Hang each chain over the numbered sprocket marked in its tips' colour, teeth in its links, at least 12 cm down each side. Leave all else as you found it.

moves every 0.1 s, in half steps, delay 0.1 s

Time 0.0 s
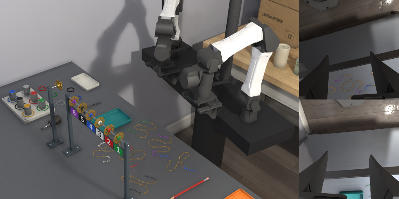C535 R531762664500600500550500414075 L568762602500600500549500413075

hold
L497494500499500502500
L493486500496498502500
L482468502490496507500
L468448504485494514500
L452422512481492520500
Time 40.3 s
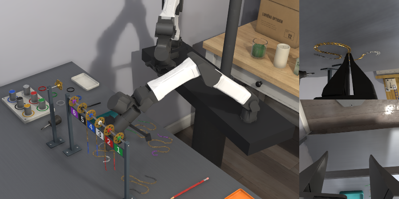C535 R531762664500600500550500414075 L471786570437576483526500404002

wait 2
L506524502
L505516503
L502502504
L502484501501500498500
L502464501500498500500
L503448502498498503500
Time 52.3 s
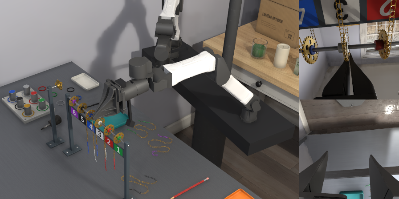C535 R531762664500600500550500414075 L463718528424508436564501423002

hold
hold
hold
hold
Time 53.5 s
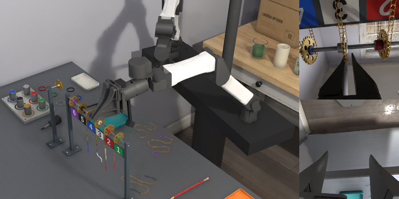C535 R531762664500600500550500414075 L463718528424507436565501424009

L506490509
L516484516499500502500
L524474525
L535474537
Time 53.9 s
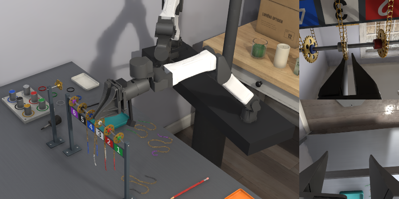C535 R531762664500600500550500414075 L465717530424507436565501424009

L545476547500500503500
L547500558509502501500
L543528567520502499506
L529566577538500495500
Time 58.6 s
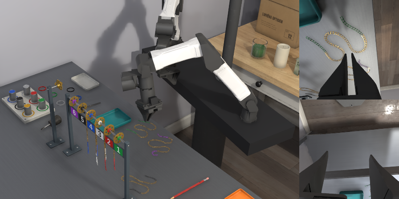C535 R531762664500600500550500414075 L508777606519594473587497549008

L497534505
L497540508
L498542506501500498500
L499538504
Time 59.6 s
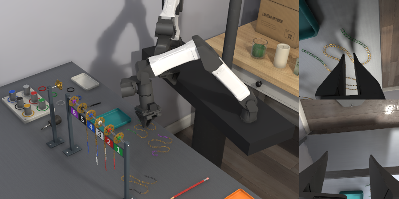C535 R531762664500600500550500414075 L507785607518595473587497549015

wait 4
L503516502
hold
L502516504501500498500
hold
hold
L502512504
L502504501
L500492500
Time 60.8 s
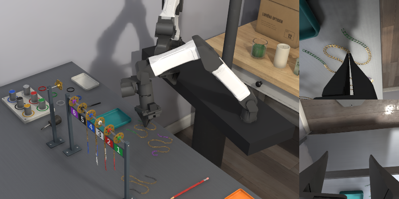C535 R531762664500600500550500414075 L507785607518595473587498549002

L496478499502502501500
L493460493502504504500
L490444486503508507500
L485428472502516514500
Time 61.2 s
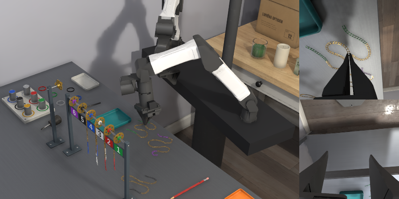C535 R531762664500600500550500414075 L507781606518595473588497548002

L482416460504522522500
L485410448504532525500
L489408440502542528500
L492408433495548531500
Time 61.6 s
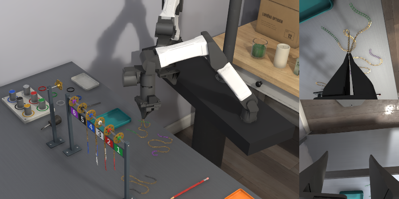C535 R531762664500600500550500414075 L505769600503597474593506535002

L498406427490552532500
L503406424482552532500
L508406420476550530500
L510410417470548528500
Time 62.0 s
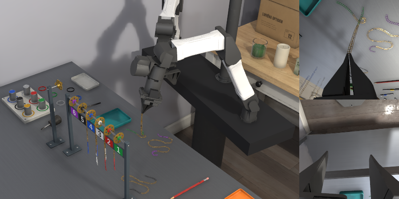C535 R531762664500600500550500414075 L504753587477593471597526505002

L509414411465546524500
L503418406459544523500
L497420400456540520500
L493428397453538518500
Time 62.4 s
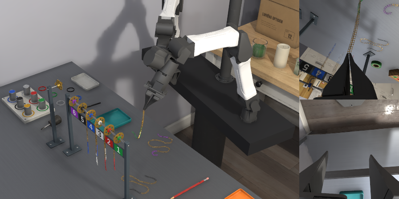C535 R531762664500600500550500414075 L504739572455581462589537473002

L491436393454534514500
L490436390450530511500
L494432388449526510500
L498430388445524508500
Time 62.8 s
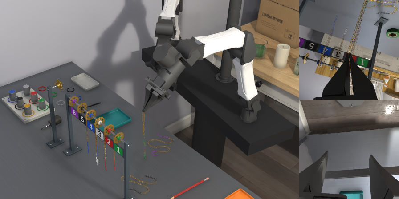C535 R531762664500600500550500414075 L503729554441565452578532447001

L504432390447522506500
L509438398449518503500
L511442412453514501500
L512448428461510499500
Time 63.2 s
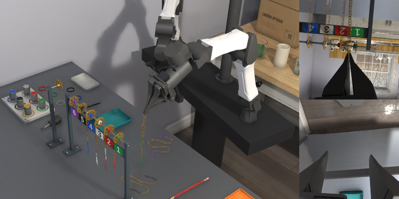C535 R531762664500600500550500414075 L504718536433547443570515430001

L511456444468508500500
L508468461478504499500
L505480476487502501500
hold
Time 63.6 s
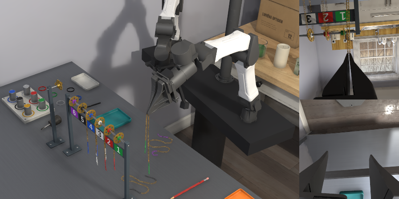C535 R531762664500600500550500414075 L506712527431538438567501426001

hold
L498494496
hold
hold
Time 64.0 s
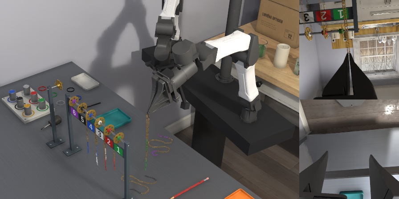C535 R531762664500600500550500414075 L506711527431537438567501426001

hold
L498496496497502500500
hold
hold
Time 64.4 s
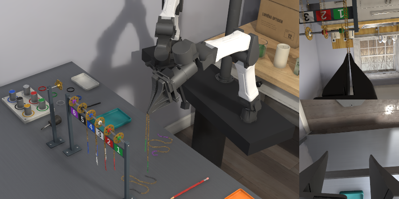C535 R531762664500600500550500414075 L506711527431537438567500426001

L499498494
hold
hold
hold
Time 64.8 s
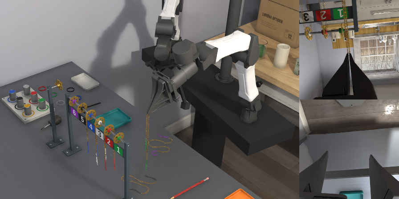C535 R531762664500600500550500414075 L507711527431537438567500426001

hold
hold
hold
hold
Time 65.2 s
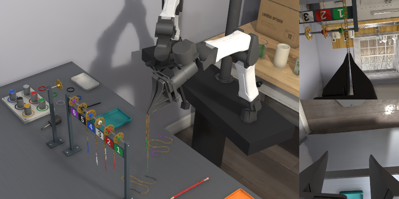C535 R531762664500600500550500414075 L507711527431537438567500426001

hold
L495492494498500503500
L488482489494500508500
L478462479486500517500
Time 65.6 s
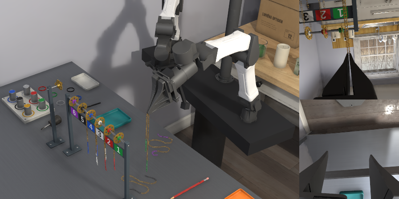C535 R531762664500600500550500414075 L506710527430536438567500426001

L468440472480500525500
L462418468474500533500
L462406468469500537500
L463400469467500540500
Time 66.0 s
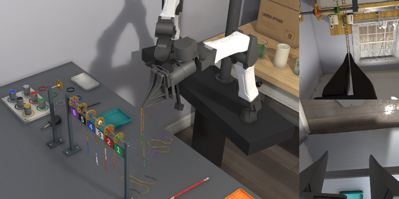C535 R531762664500600500550500414075 L501701523427518435567501425001

L466400471467500540500
L464418472470500535500
L459438471476500530500
L453462466481500523500
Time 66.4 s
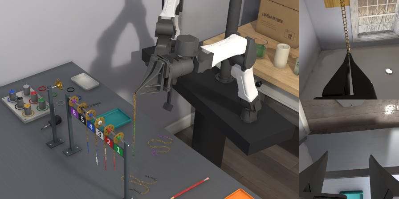C535 R531762664500600500550500414075 L495686517426490434566501425001

L451480462484500518500
L452494464488500516500
L458504470491500513500
L466522478495500507500
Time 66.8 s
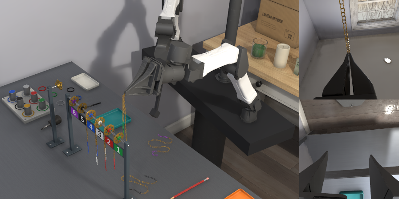C535 R531762664500600500550500414075 L487683511427477435566502425001

L479540485502500497500
L492558494511500488500
L502564504516500482500
L512576511519500477500
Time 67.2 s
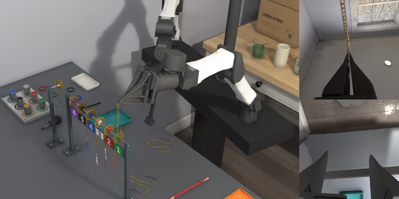C535 R531762664500600500550500414075 L484689509427480435566502425001

L518582523523500472500
L527572531521500473500
L533558536519500477500
L529542538514500483500
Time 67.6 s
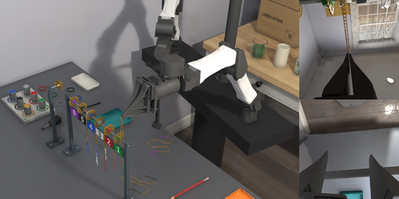C535 R531762664500600500550500414075 L487704512425500433567501425001

L522532535509500487500
L509522529
L501516520
L496512512500500500500
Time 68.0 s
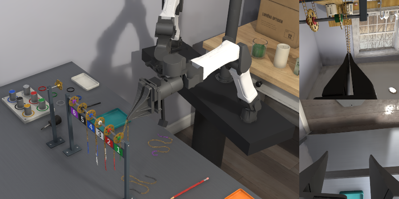C535 R531762664500600500550500414075 L490709517426509434567501426001

L497506508
hold
hold
hold
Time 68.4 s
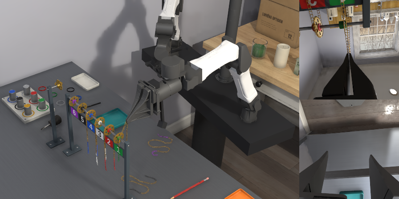C535 R531762664500600500550500414075 L490712518426510434567501425001

hold
hold
hold
hold
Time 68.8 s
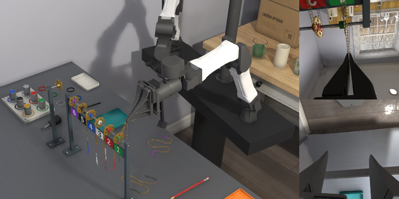C535 R531762664500600500550500414075 L490712518426510434567501425001

hold
hold
hold
hold
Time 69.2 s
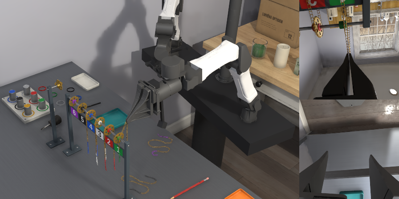C535 R531762664500600500550500414075 L490712518426510434567501425001

hold
hold
hold
hold
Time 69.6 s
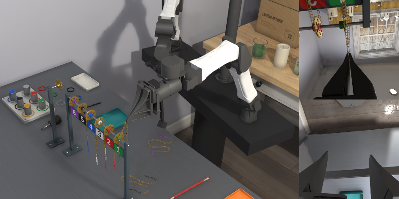C535 R531762664500600500550500414075 L490712518426510434567501425001

hold
L499488502
L497488500
L493494500499502502500
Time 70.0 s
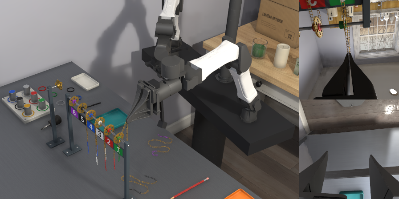C535 R531762664500600500550500414075 L490712518426510434567501425001

L490500497502504501500
L481506496
L477508491
L480510483
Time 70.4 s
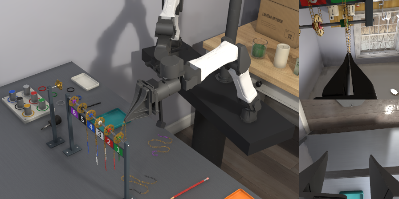C535 R531762664500600500550500414075 L488711517425510435565501424001

L477512484
L477512484
L477512481
L474514481
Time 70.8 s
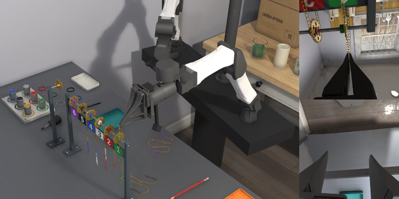C535 R531762664500600500550500414075 L485713514425510435566501425001

L474516481500500500500
L474520484
L482522484
L484518488
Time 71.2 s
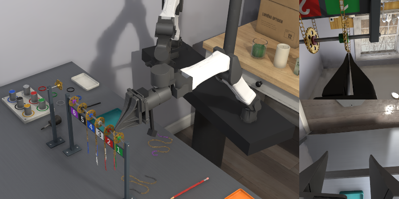C535 R531762664500600500550500414075 L481716511425511435566501425001

L490512490
L490504497
hold
hold
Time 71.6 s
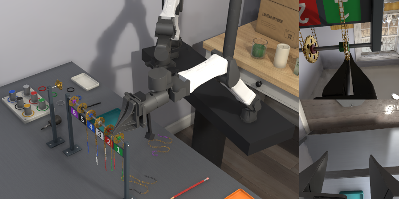C535 R531762664500600500550500414075 L479718510425511435566501425001

hold
hold
hold
hold
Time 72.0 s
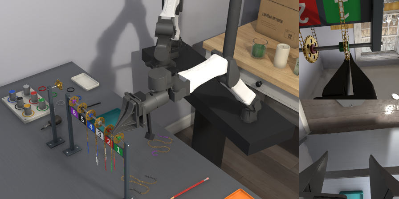C535 R531762664500600500550500414075 L480718510425511435566501425001

hold
hold
hold
hold
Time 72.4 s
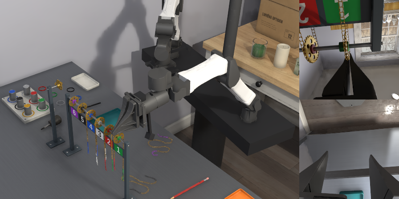C535 R531762664500600500550500414075 L479718510425511435566501425001

hold
hold
hold
hold
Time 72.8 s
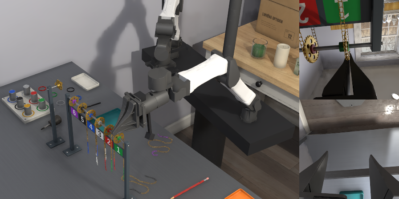C535 R531762664500600500550500414075 L479718510425511435566501425001

hold
hold
hold
hold
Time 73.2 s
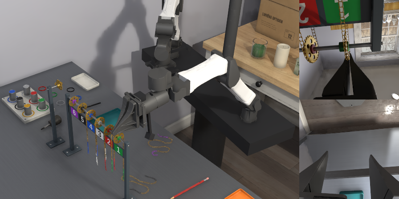C535 R531762664500600500550500414075 L479718510425511435566501425001

hold
hold
hold
L497502498500500500514
hold
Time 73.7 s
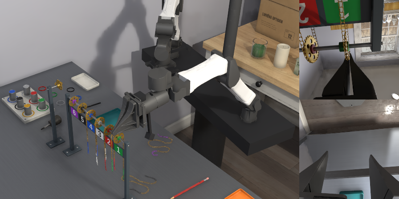C535 R531762664500600500550500414075 L479718510425511435566501425001

hold
hold
L499502502
L504496505500500500500
